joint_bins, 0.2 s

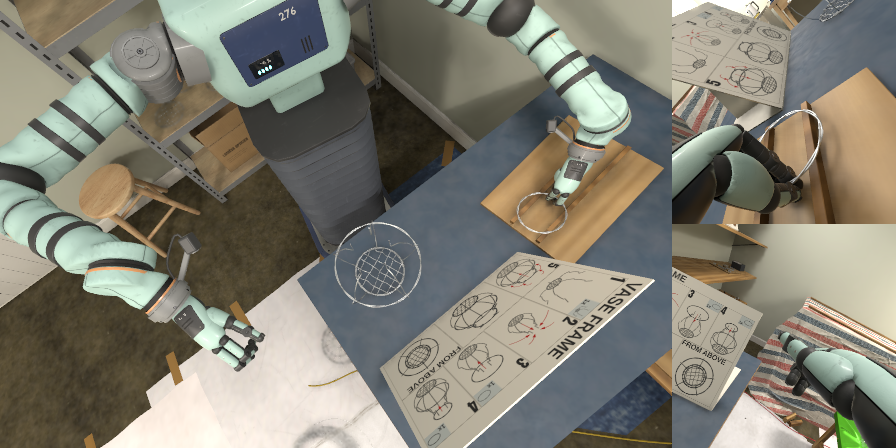R joints 68 82 -61 107 92 -48 61, 531 -246 1132, 9 36 -93, 99 9 13, 0, tips 54 80 67, 19 68 88, 4 70 93. L joints 28 55 -25 59 118 -65 -50, 498 433 844, 5 -5 -100, -68 73 -7, 0, tips 11 -36 104, 17 -41 105, 3 -40 104. Torso joints 324. Base. Camera 663 -32 1652, -40 -3 -92, 40 89 -20

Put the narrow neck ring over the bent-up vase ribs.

128 128 128 128 128 128 128 0 128 128 128 128 128 128 128 128 128 128 133 128 137 128 127 136 0 128 128 128 128 128 128 128 128 128 128 128 128 128
